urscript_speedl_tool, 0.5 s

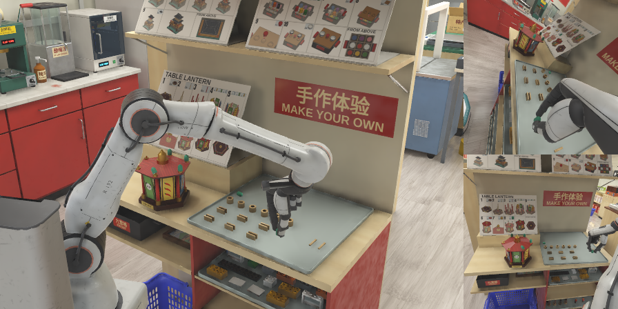R 131 740 1201, -1 100 0, -29 0 96, 1, tips 21 51 176, 23 82 178, 9 64 90, -14 61 79, -31 60 72. Base. Camera 831, 0 39 92, 100 0 0

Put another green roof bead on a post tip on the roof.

speedl(in_tool([0.115, 0.193, -0.064, 0.00, 0.00, -0.03]), a=5)
rq_move(254)
set_thumb([0.000, 0.000, 0.000])
set_index([0.000, 0.000, 0.000])
set_middle([0.000, 0.000, 0.000])
set_ring([0.000, 0.000, 0.000])
set_little([0.000, 0.000, 0.000])
set_base([0.000, 0.000, 0.000])
